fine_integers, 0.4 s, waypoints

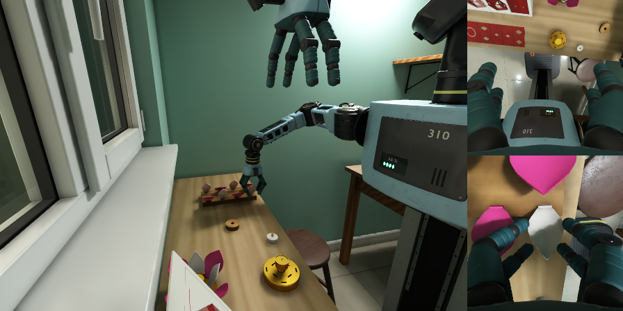R 304 -500 59, 0 -1 -100, -100 8 0, 38, tips 19 -26 132, 19 28 132, -19 24 131, -19 -24 131. L 411 -28 512, 0 0 -100, 0 -100 0, 112, tips 19 66 131, 19 -66 131, -19 -66 131, -19 66 131. Base. Camera 631 314 498, -27 -92 -30, -96 29 -3
30402,-50045,5946,21293,-23040,61,3845,1872,-2634,13186,1857,2830,13197,-1857,2383,13133,-1857,-2382,13078,41127,-2833,51171,-31399,1,25,11170,1856,6610,13104,1857,-6608,13104,-1857,-6609,13104,-1857,6613,13101,0,0,0

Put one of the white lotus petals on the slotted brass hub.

30390,-50050,5926,21291,-23045,57,2355,1871,-2429,13101,1857,2260,13033,-1857,2286,13077,-1857,-2371,13038,41101,-2844,51179,-31392,1,17,11170,1856,6610,13104,1857,-6608,13104,-1857,-6609,13104,-1857,6614,13102,-2,-3,0
